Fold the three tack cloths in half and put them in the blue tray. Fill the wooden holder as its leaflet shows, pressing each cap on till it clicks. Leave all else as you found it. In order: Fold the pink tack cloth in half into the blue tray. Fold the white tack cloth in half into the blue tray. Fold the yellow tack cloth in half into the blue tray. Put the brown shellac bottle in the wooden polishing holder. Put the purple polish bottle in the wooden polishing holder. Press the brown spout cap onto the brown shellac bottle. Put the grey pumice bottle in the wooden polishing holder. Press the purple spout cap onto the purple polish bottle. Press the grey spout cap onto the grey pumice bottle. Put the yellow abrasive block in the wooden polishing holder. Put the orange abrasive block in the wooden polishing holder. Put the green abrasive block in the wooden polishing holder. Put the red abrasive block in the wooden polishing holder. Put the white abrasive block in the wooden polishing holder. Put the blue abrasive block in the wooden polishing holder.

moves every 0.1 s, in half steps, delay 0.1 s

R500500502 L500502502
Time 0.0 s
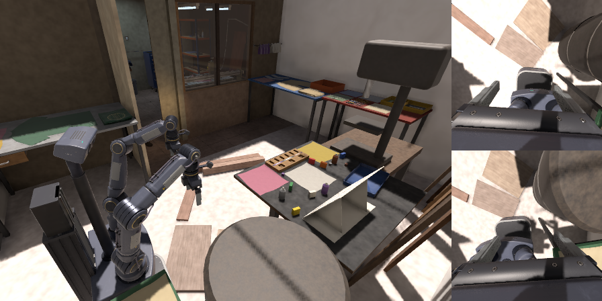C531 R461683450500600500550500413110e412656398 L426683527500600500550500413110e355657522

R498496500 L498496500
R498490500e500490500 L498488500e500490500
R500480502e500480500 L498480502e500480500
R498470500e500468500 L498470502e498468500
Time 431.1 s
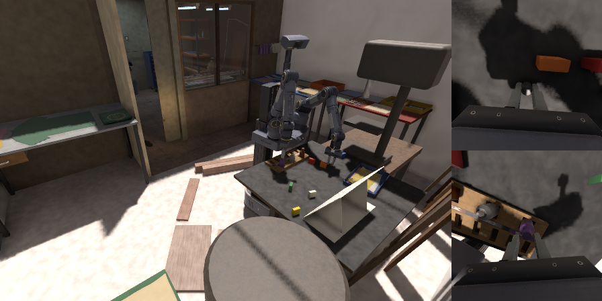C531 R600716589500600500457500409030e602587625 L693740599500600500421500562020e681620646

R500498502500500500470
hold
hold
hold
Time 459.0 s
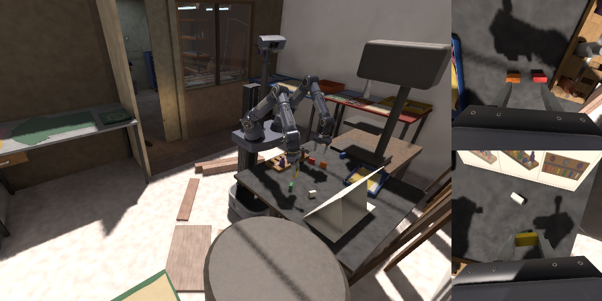C531 R604704528521597486445500416042e581604602 L667711595500600500424500565059e647602652

R515498609500462500500 L545534491500492500500
R515498611500462500500 L524546495
R513500607502462500500e475472543 L508550500498500500503
R515498607502462500500 L500550502
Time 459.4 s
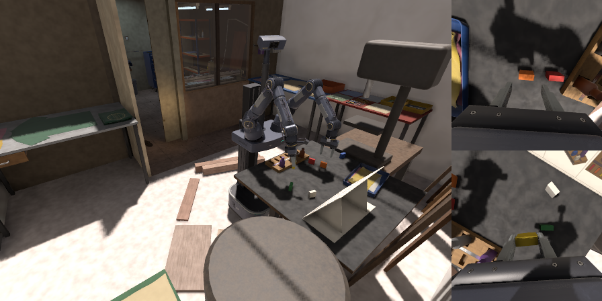C531 R608704554524597493473500404042e573594614 L677719593500600501420499560059e653609646

R515498609500462500500 L498544502
R513498607500462500500 L498524502
R514500605500462500500 L498508502
R514498603502464500500
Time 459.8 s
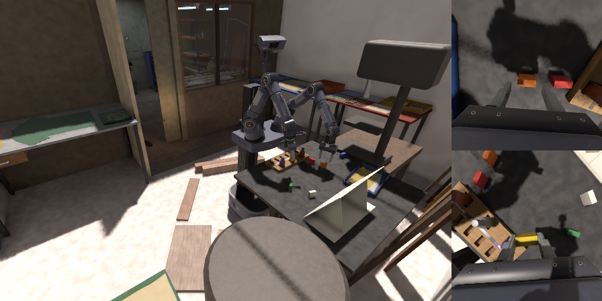C531 R611705574525597499498500400042e568590620 L677727593500600500421500561062e654612644

R514498603502464502500
R514498601500466500500e490490533
R512498599500466500500
R512498599500466500500
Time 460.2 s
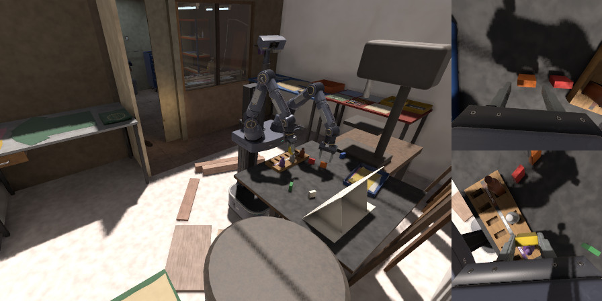C531 R614705595524597505523500403042e564587627 L677727593500600500421500561062e654612644

R510500595502466500500 L500500502
R510506591502468500500
R509514585500470500500
R508532569500476500500
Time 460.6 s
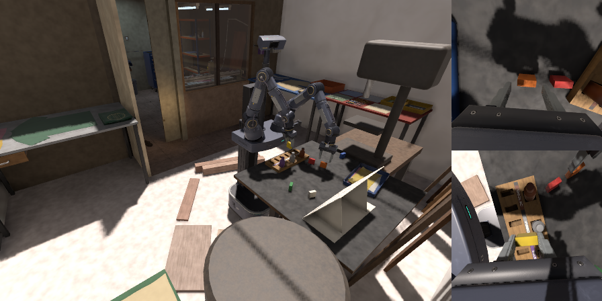C531 R616705616521597512549500413042e563586633 L677727593500600500421500561062e654612644

R507550551500482500500
R502562526
R499568510
R498566500
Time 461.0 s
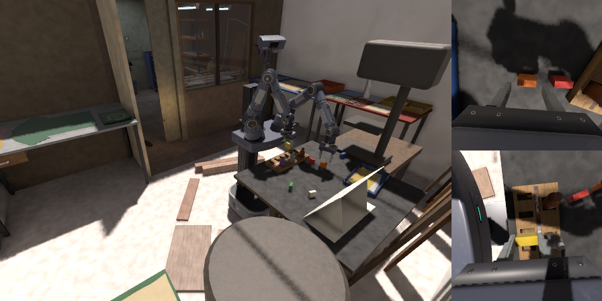C531 R618717625519597514558500418042e575590628 L677727593500600500421500561062e654612644

R498560500
R498536502
hold
hold
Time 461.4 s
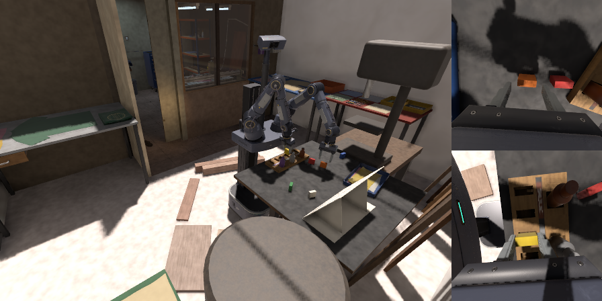C531 R618727625519597514558500418042e581595620 L677727593500600500421500561062e654612644

hold
hold
hold
R498500498 L498498500
hold
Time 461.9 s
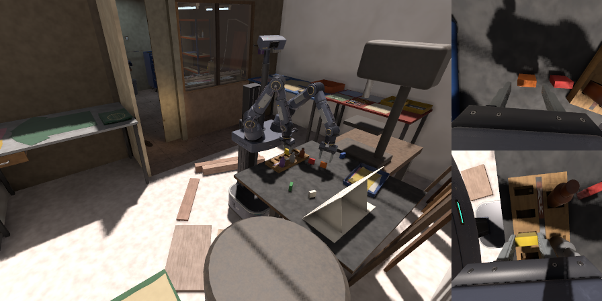C531 R618727625519597514558500418042e581595620 L677727593500600500421500561062e654612644

hold
L498500500
hold
hold
R500502500 L498504502
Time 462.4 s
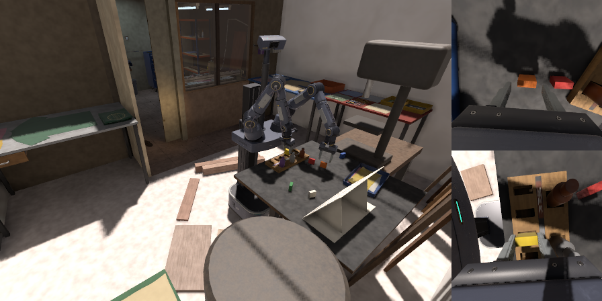C531 R618727625519597514558500418042e581596620 L677727593500600500421500561062e654612643

R500504500 L498510502500500500497
R498504500 L498514502
R498504500 L500512500
R498506502 L500512502
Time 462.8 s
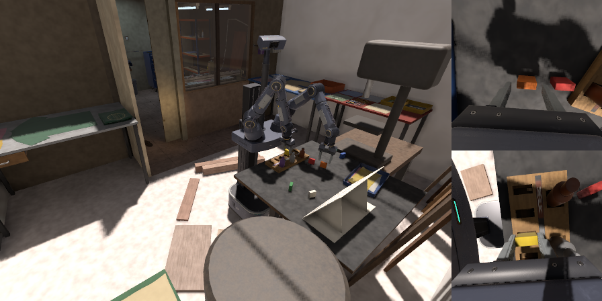C531 R618728625519597514558500418042e582596619 L677729593500600500421500561062e655613643

R500510502 L498512502
R498512502 L498512502
R498512502 L498512500
R498512500 L498514502
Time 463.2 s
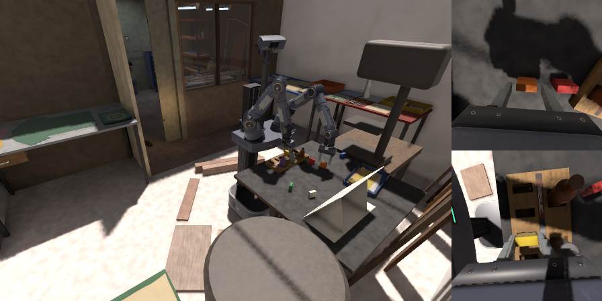C531 R618730625519597514558500418042e584598617 L677732593500600500421500561059e655615641

R500512500 L498514502
R500514502 L498512502500500498497
R498512502 L500510500500500498497
L498506502
